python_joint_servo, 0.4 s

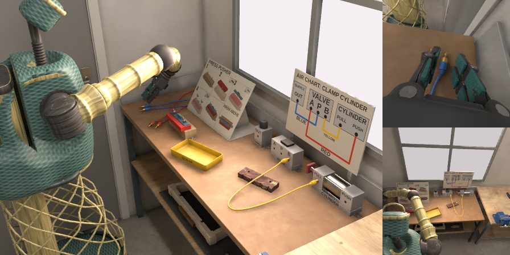R joints 102 -19 51 59 -11 -81 60, 592 386 63, -70 11 -71, 16 99 -1, 34. Torso joints 629. Camera -92 -1729 1109, 35 79 -49, 90 -43 -5
arm.servo_j([1.782, -0.340, 0.897, 1.034, -0.199, -1.405, 1.045])
arm.gripper.move(0.034)
torso.move(0.629)

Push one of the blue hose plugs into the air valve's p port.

arm.servo_j([1.719, -0.337, 0.927, 1.022, -0.272, -1.389, 1.065])
